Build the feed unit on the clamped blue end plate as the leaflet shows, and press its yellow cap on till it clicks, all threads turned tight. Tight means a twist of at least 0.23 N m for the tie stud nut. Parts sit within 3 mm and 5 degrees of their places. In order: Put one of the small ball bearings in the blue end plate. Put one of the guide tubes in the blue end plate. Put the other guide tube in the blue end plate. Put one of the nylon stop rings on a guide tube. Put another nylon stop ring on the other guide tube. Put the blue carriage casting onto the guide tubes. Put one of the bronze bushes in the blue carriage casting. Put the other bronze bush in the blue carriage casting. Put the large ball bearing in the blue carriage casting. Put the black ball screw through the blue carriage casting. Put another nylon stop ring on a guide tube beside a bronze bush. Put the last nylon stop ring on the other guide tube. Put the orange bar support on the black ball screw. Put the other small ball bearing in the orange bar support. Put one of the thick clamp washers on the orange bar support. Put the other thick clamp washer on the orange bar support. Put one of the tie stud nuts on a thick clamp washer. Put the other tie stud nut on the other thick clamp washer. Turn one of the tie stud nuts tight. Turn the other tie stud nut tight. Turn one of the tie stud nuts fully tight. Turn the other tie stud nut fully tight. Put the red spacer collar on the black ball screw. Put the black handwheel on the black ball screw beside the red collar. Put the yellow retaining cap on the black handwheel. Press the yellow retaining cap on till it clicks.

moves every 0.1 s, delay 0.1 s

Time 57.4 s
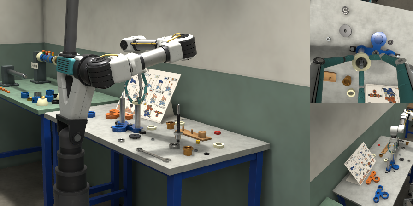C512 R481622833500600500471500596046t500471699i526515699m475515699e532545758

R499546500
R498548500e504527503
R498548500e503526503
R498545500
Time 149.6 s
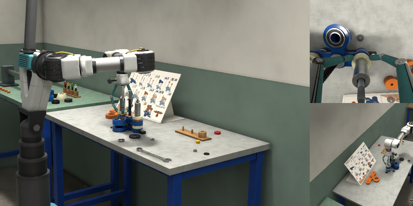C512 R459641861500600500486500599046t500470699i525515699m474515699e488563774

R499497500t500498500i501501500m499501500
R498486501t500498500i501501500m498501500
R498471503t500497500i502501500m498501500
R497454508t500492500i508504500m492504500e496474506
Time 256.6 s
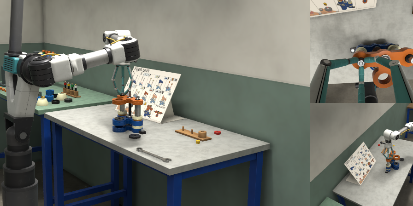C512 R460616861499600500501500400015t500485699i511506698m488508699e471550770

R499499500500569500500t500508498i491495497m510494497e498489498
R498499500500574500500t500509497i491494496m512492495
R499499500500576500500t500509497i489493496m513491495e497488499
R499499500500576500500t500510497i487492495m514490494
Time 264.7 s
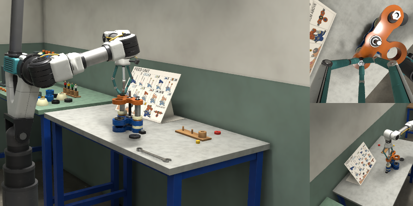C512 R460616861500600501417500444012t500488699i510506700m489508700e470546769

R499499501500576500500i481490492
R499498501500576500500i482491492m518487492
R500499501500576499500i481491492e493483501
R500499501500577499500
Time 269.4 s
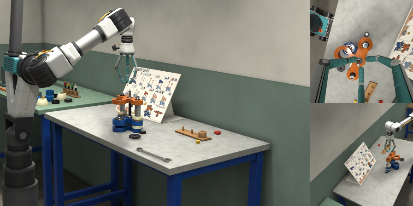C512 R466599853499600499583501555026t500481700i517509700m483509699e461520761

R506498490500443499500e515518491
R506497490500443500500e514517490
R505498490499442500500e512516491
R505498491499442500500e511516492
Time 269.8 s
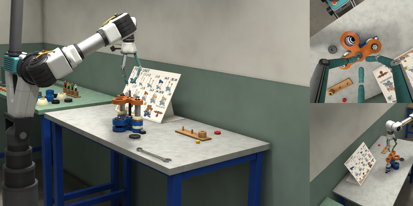C512 R469599850500600500532500595026t500481700i517509700m483509699e466525758

R505499491500443500500e511515491
R506499490500443500500e511515490
R506499490500443500500e510514490
R506500490500443499500e510515491
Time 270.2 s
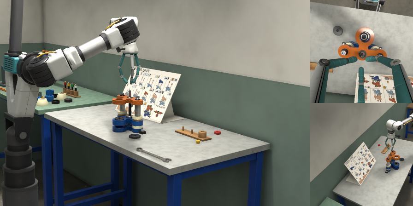C512 R471599846500600500467500594026t500481700i517509700m483509699e470529755

R505500491500443500500e510517491
R506501490500443500500e509515491
R506501490500443500500
R506502490500442499500
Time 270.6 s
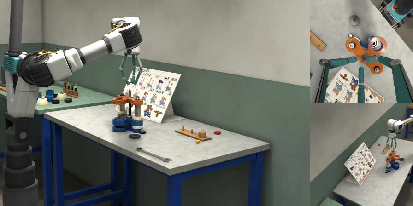C512 R474599843500600501416500554026t500481700i517509700m483509699e473534751

R505503491500442499500
R505505491500442500500e507514491
R506506490499443500500
R506507490500443500500
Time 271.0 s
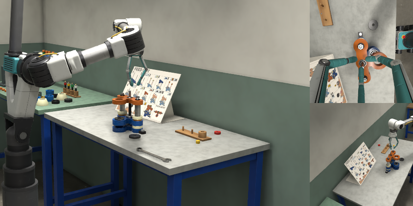C512 R476600840500600501400501490026t500481700i517509700m483509699e476539748

R505509490500443499500
R506511490500443499500e507517490
R506513490500443500500e506516491
R505518492500448500500
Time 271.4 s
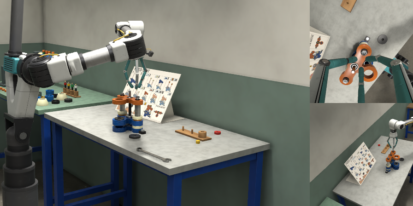C512 R478603837500600501422501438026t500481700i517509700m483509699e478545745

R504523493500454500500
R503525495500468500500
R501523497500481499500
R499515499
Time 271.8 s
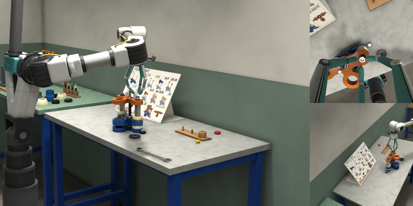C512 R481611834499600501474501404026t500481700i517509700m483509699e480550742

R498508500500497499500
R498502500500499500500
hold
hold
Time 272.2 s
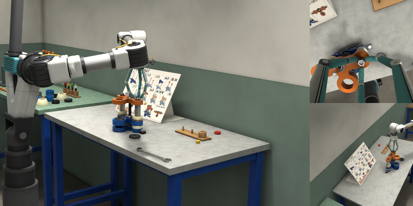C512 R481615833500600501481501402026t500481700i517509700m483509699e480553742

hold
hold
hold
R498498501
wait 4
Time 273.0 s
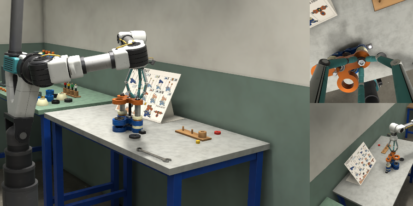C512 R481615834499600501481501402026t500481700i517509700m483509699e480553742

Rt500505500i496498500m503498500
R499499500500502500500i495498500m508496500
R499499500500508500500t500505500i495498500m508496500
R499499500500518500500t500505500i495497500m504498500e500498498
R498499501500537500500t500502499i497498499
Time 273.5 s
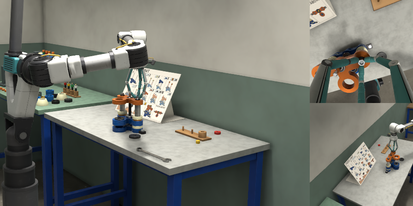C512 R481615834499600501476501403016t500486700i513507700m488507700e480553742

R498499501500554500500t500506498i492496497m508495497e499494498
R498499500500567500500t500509496i487493494m513492494
R498499500500571500500i486494495e498490499
R498499500500573500500m511492495
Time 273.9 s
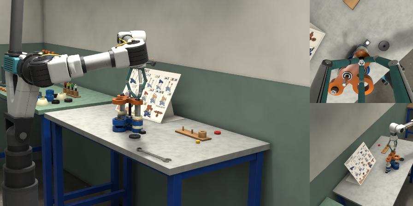C512 R481615834500600501425501434013t500487699i512506699m489507699e480551741

R499499500500574500500t500509497i486494495m511493495
R498499500500574500500t500511497i485493494m513492495e498491500
R498499500500574500500t500512496i483492493m515491494
R498499501500574500500t500512496i483491493m517490493e497489502
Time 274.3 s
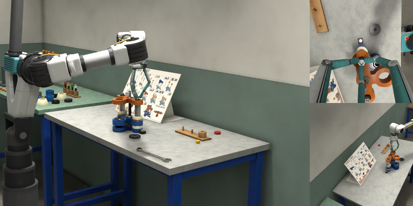C512 R481615834501600501401500513013t500488699i511507699m489506699e479548741

R498499501500574500500m517491493
R498499501500574500500e497490503
R498499501500573500500
R498499501500573500500e496488502
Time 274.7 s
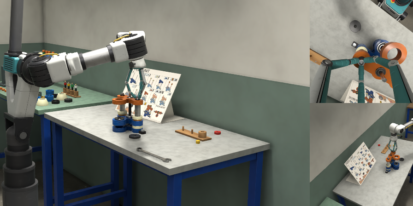C512 R481615834501600500436501577012t500488699i511506699m489506699e478544742

R498499501500574500500
R498498501500574500500
R498499501500574500500e496489501
R499499501500574500500
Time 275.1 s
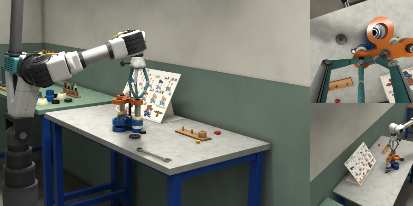C512 R481615834500600499525501597012t500487699i511506699m489506699e477540742

R498499500500574500500e495486500
R498499501500574500500
R498499501500573500500
R499499501500573499500e494486500
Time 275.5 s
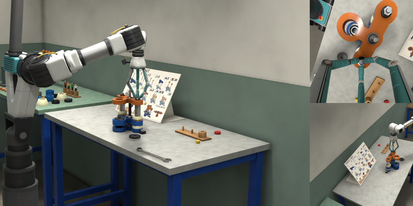C512 R481615833499600499590501544012t500488699i511507699m489506699e475536743

R499499500500574499500
R499499500500574499500
R499499500500574500500e493485500
R499499500501574500500
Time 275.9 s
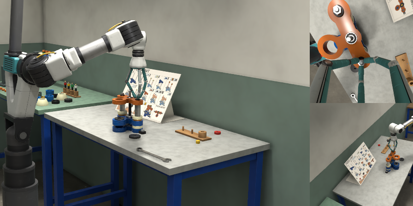C512 R481615834499600499593501462012t500488699i511507699m489506699e473531743

R499499500500572499500
R498499500500560499500e491484502
R497500501500547500500e481470510
R497500501500537500500t500510497i487492495m515493495e458445525
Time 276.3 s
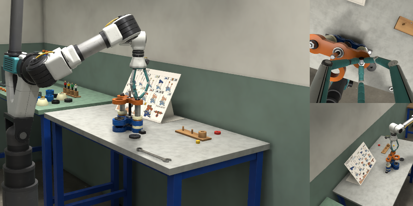C512 R481615834499600500540501408012t500488699i511507699m489506699e470525744

R497499500500533500500t500508498i489493496m513495496e438433540
R499498500500528499500t500509497i485492495m514492495e438443542
R500498500500518499500t500511496i481491493m514490494
Ri479491492m514489494
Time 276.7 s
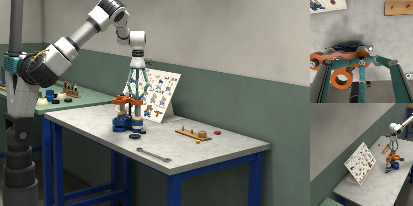C512 R480615834499600501504501400013t500488699i513506700m491508699e454506754

Rt500509497i483493493m512490494
Rt500507497i485493494m511492495
R499499500500500500500i488494495m512494495
R499499500500499500500t500506498i491495496m510496496
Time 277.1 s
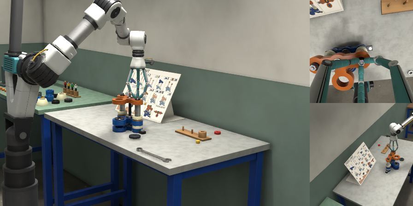C512 R481615834499600501500501400012t500488699i511507699m489506699e449503756

R499499500500492500500t500503500i497498499m504498499
R498499500500480500500t500500501i501500500m499500500e516512490
R498499500500461500500t500499500i501500500e528522483
R499499500500444500500t500498500i501500500m499501500e538533478
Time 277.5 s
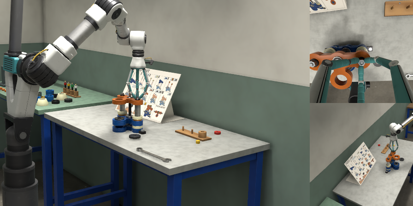C512 R481615834499600501513501401015t500487699i512508699m487506699e451504755

R499499500500432500500t500498499i502501500m498502500
R499499500500428500500t500497500i503501500m497502500
R499499500500426500500m498502500e523527488
R499499500500426500500m498501500
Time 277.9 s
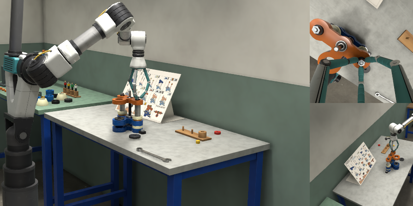C512 R481615834499600500578501437021t500484699i515510699m485508699e462514749

R498499500500425500500t500498500i501500500m499501500e517523492
R498499500500425500500m499501500
R498498501500425500500i501500500e514522494
R499499501500425500500e512520495
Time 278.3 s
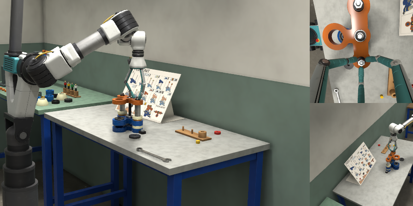C512 R481615833500600499598500518025t500481699i516510699m483509699e468521746

R499499501500425500500
R498499500500425500500e511520496
R498499500500425500500
R498499500499425500500e509518497
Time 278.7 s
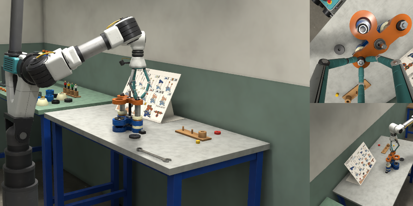C512 R481615834500600499559500581025t500481699i517510699m483509699e472528744

R498499500500425500500
R498499500499425500500e507516497
R499499500500426500500
R499499500500425500500e506514498
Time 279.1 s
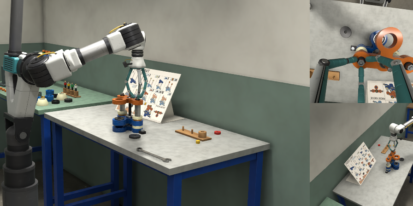C512 R481616833501600500466501594025t500481699i517510699m483509699e475533742

R499499500500425500500
R498498500500425500500
R498499500500425500500e505514498
R499499500500425500500
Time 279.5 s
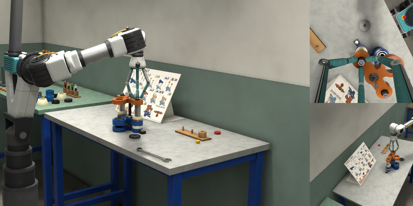C512 R481615834500600501407500536025t500481699i517510699m483509699e477538741

R499499500500425499500
R498498500500425499500e504513498
R499499500500425499500
R499499501500425500500e503511500
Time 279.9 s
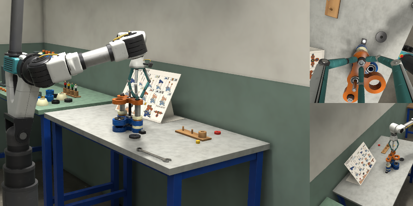C512 R481615833500600501408501462025t500481699i517510699m483509699e478543741

R499499501500425500500
R499498500500428500500
R498499500500447500500e502508500
R499499500500470500500
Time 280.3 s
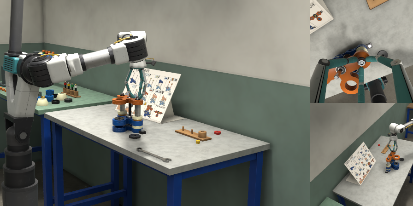C512 R481615834499600501469501405025t500481699i517510699m483509699e479547741

hold
hold
hold
hold
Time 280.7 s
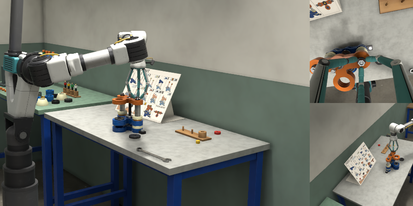C512 R481615834499600501495501400025t500481699i517510699m483509699e479547741

Rt500504500i496498500m504498500
R498499500500502500500t500509500i492495500m509495500
R498499500500509500500t500502500i496497499m505498499
R498499500500518500500t500500501i499499500m501500500
R499499500500537499500t500504499i495497498m506496498
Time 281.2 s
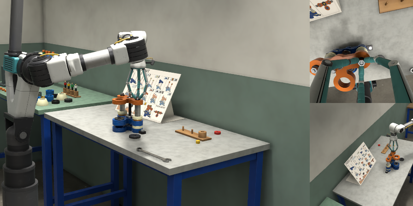C512 R481615834499600501494501400015t500487699i512507700m487507700e479547741

R499499500500555499500t500510497i488494496m512492496e499493499
R498499500500569500500t500512496i484492494m516490494
R498499500500574500500t500511496m516490493e497489500
R498499501500576500500t500511496i484491494m517490493
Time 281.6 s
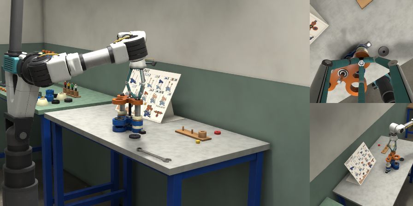C512 R481615834500600501451501413013t500487699i511506699m488507700e479545741

R498498501500576500500t500512495i483491493m517489492e496487502
R498499501500576500500
R498498500500576500500t500512496i482492493m517489493e496488501
R498499500500576500500e495486502
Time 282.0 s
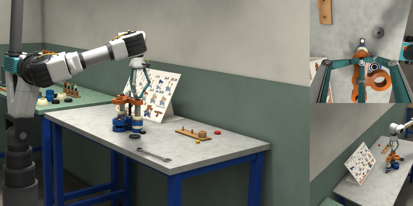C512 R481616834500600501400501492012t500488698i512505699m490507699e478541741

R499498501500576500500
R498498501500576500500
R499499501500576500500e494486503
R499499501500576500500
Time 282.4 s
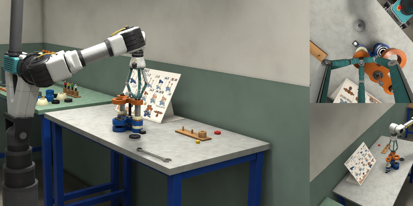C512 R481616833501600500430500571012t500487699i512505699m490507699e476537742

R499498500500576499500
R499499501500576499500e493486504
R499499500500576500500
R499499500500577500500e491483504
